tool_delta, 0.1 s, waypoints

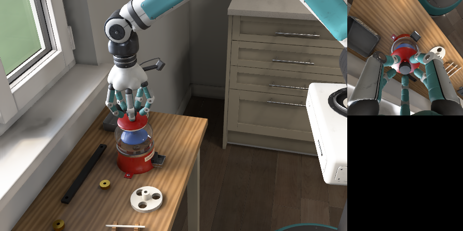R -142 611 910, 0 100 0, -47 0 -88, 45, tips 0 -31 146, 29 -9 146, 18 25 147, -18 25 146, -30 -9 146. Base. Camera 801, -2 57 82, 100 4 0

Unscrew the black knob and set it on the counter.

R500500500500500574496t500503499i498500500m498497499r500498500l503501499 B500500500
